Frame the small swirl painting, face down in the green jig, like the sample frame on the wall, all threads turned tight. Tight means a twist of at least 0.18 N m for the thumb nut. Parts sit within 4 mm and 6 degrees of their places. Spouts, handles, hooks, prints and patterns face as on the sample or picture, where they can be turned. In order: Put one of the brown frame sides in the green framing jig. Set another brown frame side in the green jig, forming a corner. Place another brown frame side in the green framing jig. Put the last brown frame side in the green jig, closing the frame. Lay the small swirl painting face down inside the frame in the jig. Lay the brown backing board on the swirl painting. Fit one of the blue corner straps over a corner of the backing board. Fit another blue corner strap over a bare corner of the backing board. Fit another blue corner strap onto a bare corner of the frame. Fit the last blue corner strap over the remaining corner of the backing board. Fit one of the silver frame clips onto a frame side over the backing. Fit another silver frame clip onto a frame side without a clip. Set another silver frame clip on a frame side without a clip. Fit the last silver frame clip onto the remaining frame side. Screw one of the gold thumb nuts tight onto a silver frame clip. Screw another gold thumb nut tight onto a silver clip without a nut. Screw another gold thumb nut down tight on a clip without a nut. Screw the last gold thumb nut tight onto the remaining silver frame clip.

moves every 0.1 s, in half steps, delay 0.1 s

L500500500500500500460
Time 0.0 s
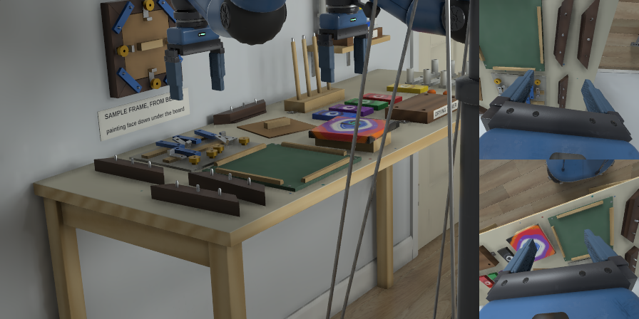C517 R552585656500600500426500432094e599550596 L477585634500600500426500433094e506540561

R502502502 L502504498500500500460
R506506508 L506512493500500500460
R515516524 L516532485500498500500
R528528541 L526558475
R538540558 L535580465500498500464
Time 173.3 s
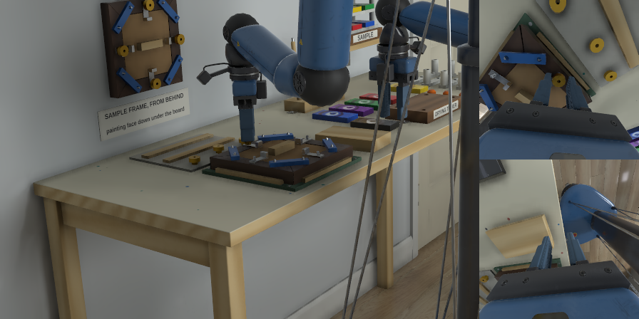C517 R581614682500600500577500436032e653569650 L500619674500600500505500600031e535575603

L497484503500484500500
L492484509500458500500
L485488514500430500500
L479494519500406500500
L476498522500394500500
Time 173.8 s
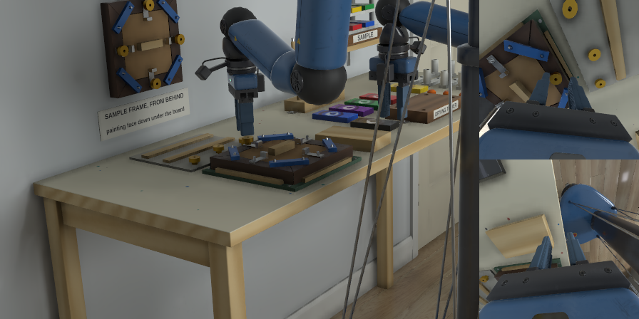C517 R581614682500600500577500436032e653569650 L498616675500600500474500597038e533575606

L476502522500390500500
L476502522500390500500
L477500520500388500500
L476500522500388500500
L476500522500388500500
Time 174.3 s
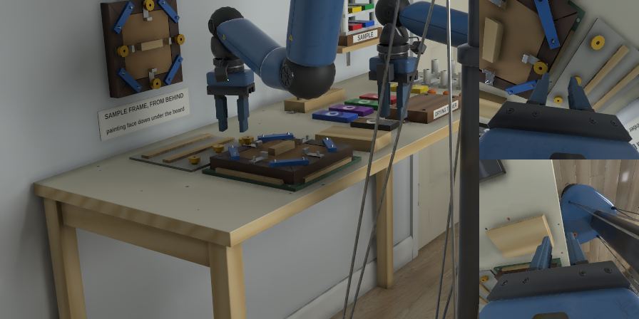C517 R581614682500600500577500436032e653569650 L492616681500600500404500527038e529573613

L478500523500390500500
L476500522500390500500
L479500519500396500500
L482500518500410500500
L487500512500432500500
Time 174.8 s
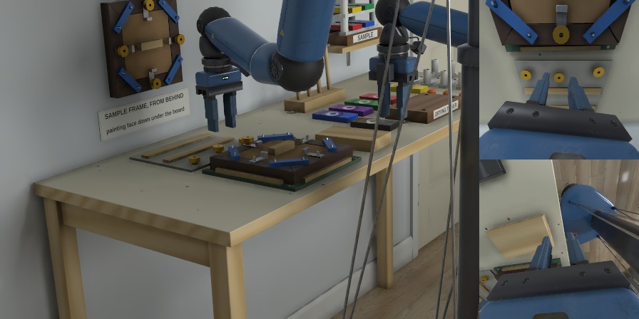C517 R581614682500600500577500436032e653569650 L485616687500600500428500431038e525571619

L491500508502460501500
L497500503500482500500
hold
hold
L500500500
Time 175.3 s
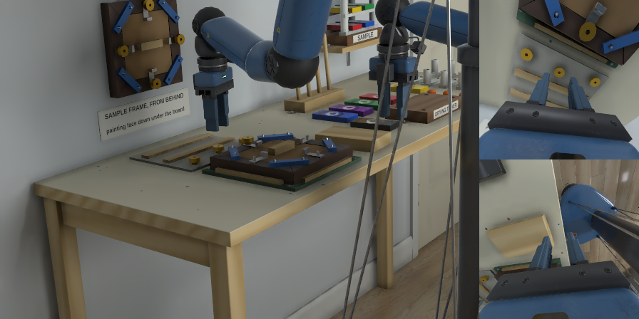C517 R581614682500600500577500436032e653569650 L483616689500600500456500410038e523570622

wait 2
L500506500
L500514500
L500528500
L498538499
L498540499
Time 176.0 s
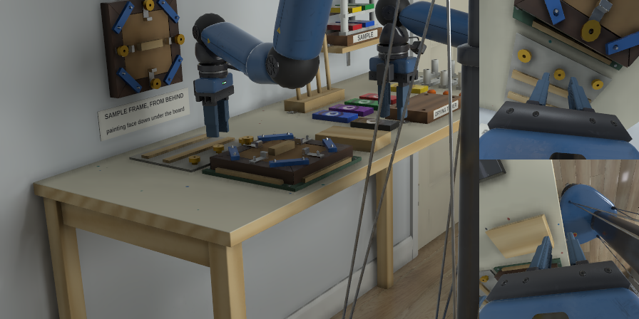C517 R581614682500600500577500436032e653569650 L483621690500600500456500410038e523570621

L500534500
L500522500
L500512500
hold
hold
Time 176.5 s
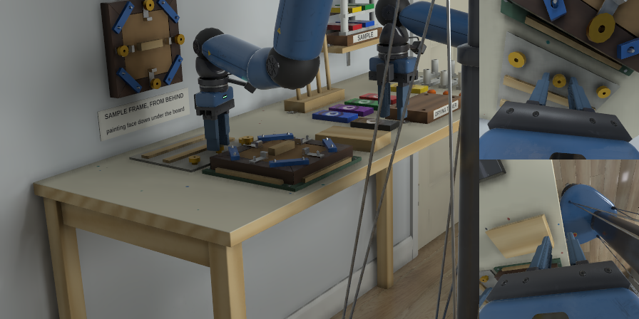C517 R581614682500600500577500436032e653569650 L483628690500600500456500410038e523570621

L500500500502500501462
hold
hold
hold
hold
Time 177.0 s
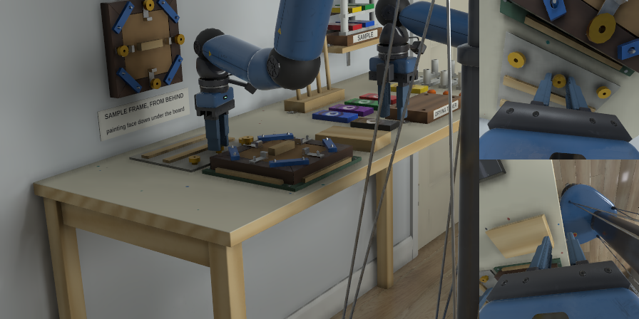C517 R581614682500600500577500436032e653569650 L483628690500600500456500410025e524570620

hold
hold
hold
L501488498
L501476498500498500500
L502458494500492500500
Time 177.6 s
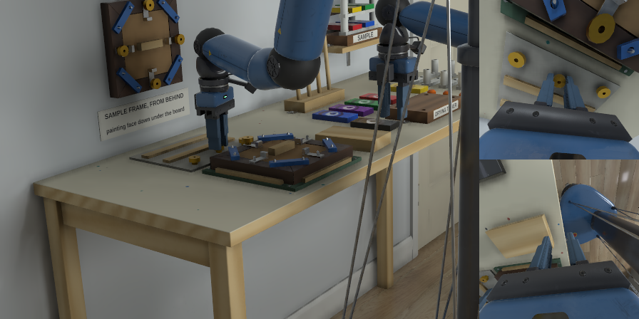C517 R581614682500600500577500436032e653569650 L483627689500600500456500410023e524570620

L506444487500482500500
L513450469498454499500
L520464449498426499500
L527482431500406500500
L532494422500392500500
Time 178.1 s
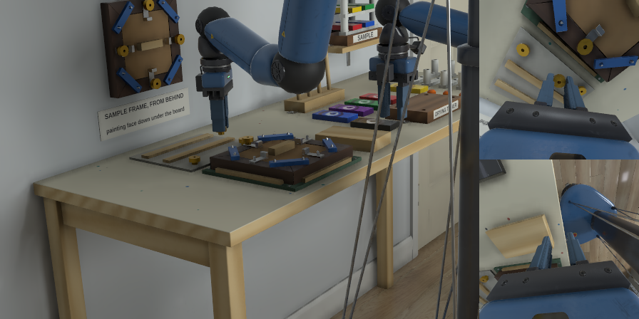C517 R581614682500600500577500436032e653569650 L486615683500600500489500401023e526572615

L535498419498386499500
L535500419498386499500
L534502421500384500500
L534502421500384500500
L532500422500386500500
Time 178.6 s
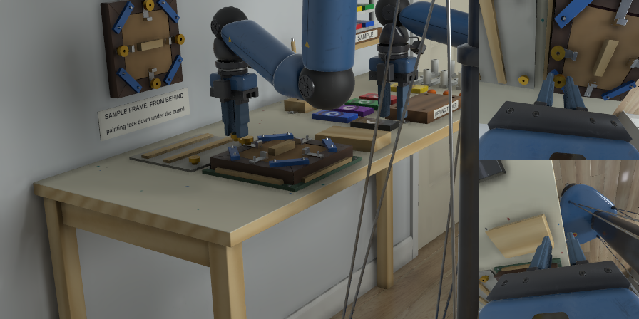C517 R581614682500600500577500436032e653569650 L495615661500600500582500443023e538576596

L533500425500390500500
L529500433498404499500
L523500446498422499500
L513500466500448500500
L506500484500474500500
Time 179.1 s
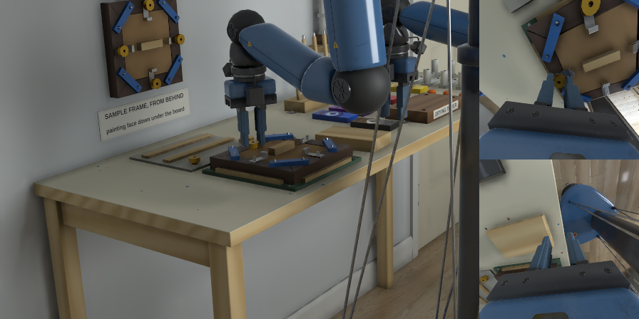C517 R581614681500600500577500436032e653569650 L503615642500600500594500533023e550574580

hold
L501500498500498500500
hold
hold
hold
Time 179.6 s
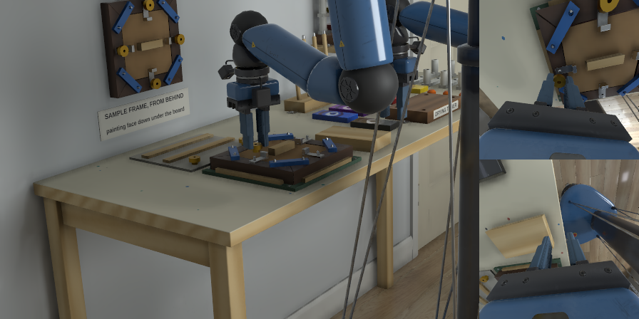C517 R581614682500600500577500436032e653569650 L504615640500600500590500544023e552574578

L496502507
L494506513
L495508509
L497510503
L500510500
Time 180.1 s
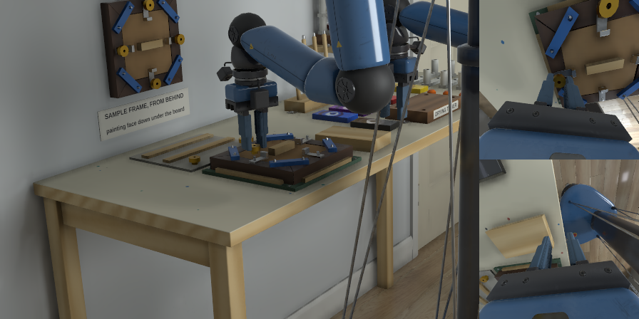C517 R581614682500600500577500436032e653569650 L503616641500600500590500544023e551574579

L500510500
L500508500
L500508500
L500508500
L500508500
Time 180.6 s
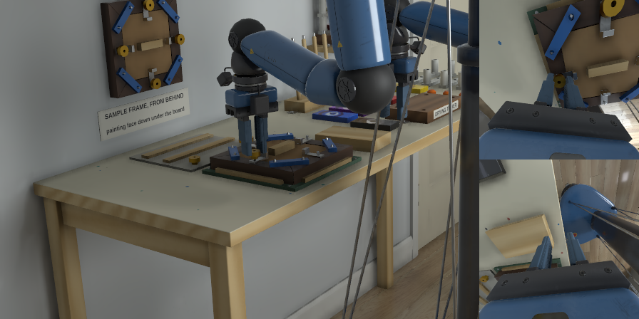C517 R581614682500600500577500436032e653569650 L503619641500600500590500544023e551574579

hold
hold
hold
L500506500500528500500
L500506500500558500500
